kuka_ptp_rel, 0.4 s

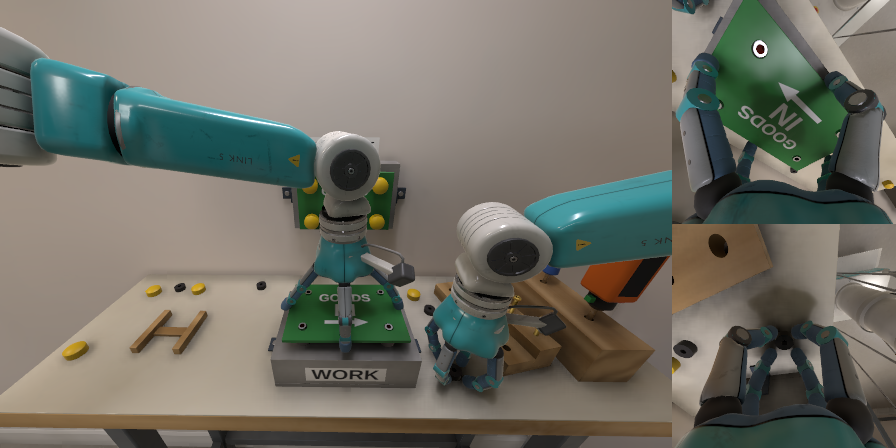R joints 60 43 -86 103 -115 70 132, 380 -176 16, 0 -1 -100, -56 83 0, 26, tips 0 -19 124, 20 0 123, 0 20 124, -21 0 123. L joints 75 15 -82 79 -103 77 -101, 426 -12 88, 0 -2 -100, -100 0 0, 107, tips 0 61 123, 82 0 118, 0 -59 123, -88 0 116. Torso joints 570. Base. Head 0 25. Camera 168 0 347, 91 0 -42, 0 -100 0

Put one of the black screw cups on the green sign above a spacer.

R: PTP_REL {A1 -0.32, A2 -0.27, A3 -0.15, A4 -0.70, A5 -0.22, A6 -0.38, A7 -0.34}
R: GRIP(2.4)
R: SET_thumb({thumb_x 0.0, thumb_y -0.5, thumb_z -0.2})
R: SET_index({index_x 0.4, index_y 0.0, index_z 0.0})
R: SET_middle({middle_x 0.0, middle_y 0.3, middle_z -0.2})
R: SET_ring({ring_x -1.5, ring_y 0.0, ring_z 0.1})
L: PTP_REL {A1 0.80, A2 0.58, A3 0.59, A4 0.95, A5 0.70, A6 0.82, A7 0.33}
L: GRIP(121.5)
L: SET_thumb({thumb_x 0.0, thumb_y 7.8, thumb_z -0.2})
L: SET_index({index_x 6.6, index_y 0.0, index_z -3.5})
L: SET_middle({middle_x 0.0, middle_y -8.6, middle_z -0.2})
L: SET_ring({ring_x -4.0, ring_y 0.0, ring_z -3.7})
